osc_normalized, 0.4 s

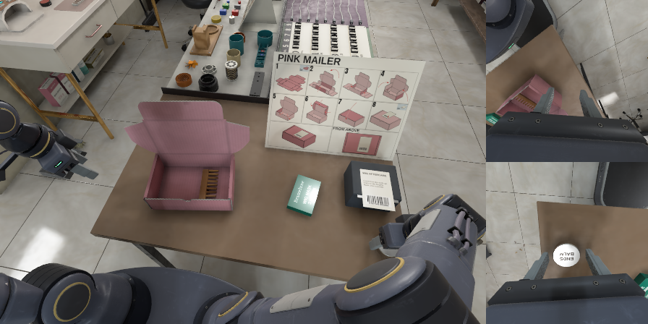R 295 -515 26, 10 2 -99, -13 99 1, 72. L 332 247 162, 23 -14 -96, 60 80 2, 50. Base. Camera 49 -205 677, 56 12 -82, 16 -99 -3

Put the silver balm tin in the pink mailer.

[0.006, 0.004, -0.048, 0.000, 0.000, 0.000, -0.31, 0.000, 0.000, 0.000, 0.000, 0.000, 0.000, 0.08, 0.000, 0.000, 0.000]
